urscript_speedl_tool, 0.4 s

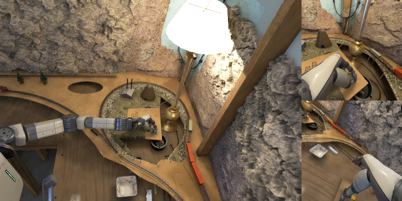R -94 742 136, 0 100 0, 99 0 13, 96, tips 15 -12 123, 21 106 124, 4 106 125, -13 107 122, -28 104 102. L 139 928 635, 70 69 -17, -29 5 -96, 1, tips 15 -34 124, 16 -55 126, 6 -45 63, -11 -42 56, -22 -42 51. Camera 949, 9 74 67, 99 -12 0

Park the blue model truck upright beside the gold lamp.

speedl(in_tool([0.000, 0.000, 0.000, 0.00, 0.00, 0.00]), a=5) # right
rq_move(0) # right
set_thumb([0.000, 0.000, 0.000]) # right
set_index([0.000, 0.000, 0.000]) # right
set_middle([0.000, 0.000, 0.000]) # right
set_ring([0.000, 0.000, 0.000]) # right
set_little([0.000, 0.000, 0.000]) # right
speedl(in_tool([-0.010, 0.001, 0.010, 0.00, -0.01, 0.00]), a=5) # left
rq_move(255) # left
set_thumb([0.001, 0.014, 0.003]) # left
set_index([-0.002, -0.016, 0.006]) # left
set_middle([0.000, 0.000, 0.000]) # left
set_ring([0.000, 0.000, 0.000]) # left
set_little([0.000, 0.000, 0.000]) # left
